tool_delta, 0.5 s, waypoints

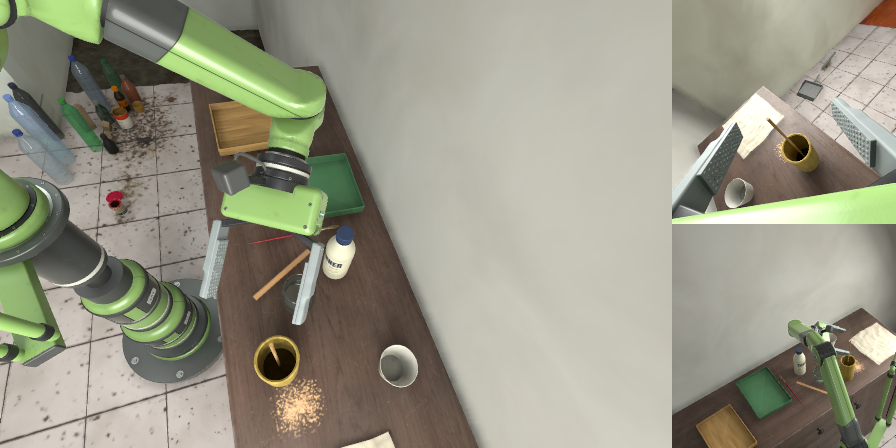R -53 367 103, -16 50 -85, -95 14 27, 104. Camera 666, 10 86 49, 99 -12 0

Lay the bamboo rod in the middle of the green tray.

R480474537523548475500
